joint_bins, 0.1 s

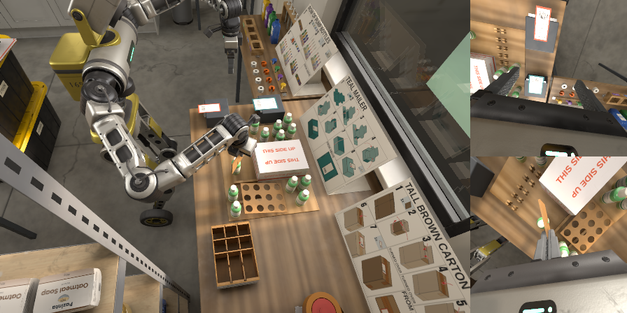R joints 63 61 -55 100 -95 88 -23, 472 -287 194, 14 22 -96, 84 -54 0, 2. L joints 104 28 -90 92 -77 96 -116, 455 97 294, 0 0 -100, 0 100 0, 110. Torso joints 445. Base. Camera 388 -794 948, 7 54 -84, 100 -7 4

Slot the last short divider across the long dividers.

123 139 130 126 130 122 128 0 128 128 128 128 128 128 128 255 128 128 128 128
